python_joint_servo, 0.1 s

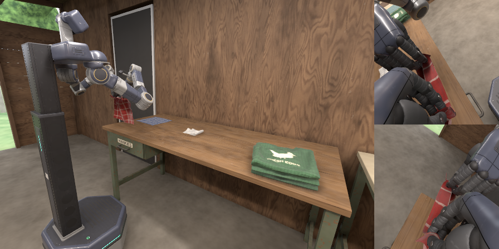R joints 14 61 -48 97 81 -98 -17, 380 33 1083, -14 0 -99, 0 100 0, 0, tips 16 43 122, 21 56 125, 4 55 125, -12 52 122, -27 54 109. L joints 55 69 -61 101 106 -101 -40, 381 172 1083, -14 0 -99, 1 100 0, 0, tips 16 -42 123, 21 -57 125, 4 -57 124, -12 -53 121, -27 -55 109. Torso joints 625. Base. Camera -404 -1193 1243, 77 59 -26, 61 -79 2
right.servo_j([0.238, 1.059, -0.843, 1.700, 1.414, -1.714, -0.293])
right.gripper.move(0.000)
right.move_thumb(0.016, 0.043, 0.122)
right.move_index(0.021, 0.056, 0.125)
right.move_middle(0.004, 0.055, 0.125)
right.move_ring(-0.012, 0.052, 0.122)
right.move_little(-0.027, 0.054, 0.109)
left.servo_j([0.959, 1.203, -1.065, 1.755, 1.854, -1.760, -0.696])
left.gripper.move(0.000)
left.move_thumb(0.016, -0.042, 0.123)
left.move_index(0.021, -0.057, 0.125)
left.move_middle(0.004, -0.057, 0.124)
left.move_ring(-0.012, -0.053, 0.121)
left.move_little(-0.027, -0.055, 0.109)
torso.move(0.625)
base.move(0.000, 0.000, 0.000)

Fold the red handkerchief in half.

right.servo_j([0.238, 1.059, -0.842, 1.700, 1.415, -1.715, -0.294])
right.move_thumb(0.017, 0.048, 0.120)
right.move_index(0.020, 0.052, 0.124)
right.move_middle(0.004, 0.054, 0.124)
left.servo_j([0.960, 1.205, -1.069, 1.754, 1.856, -1.757, -0.698])
left.move_thumb(0.016, -0.048, 0.121)
left.move_index(0.021, -0.053, 0.124)
left.move_middle(0.004, -0.056, 0.124)
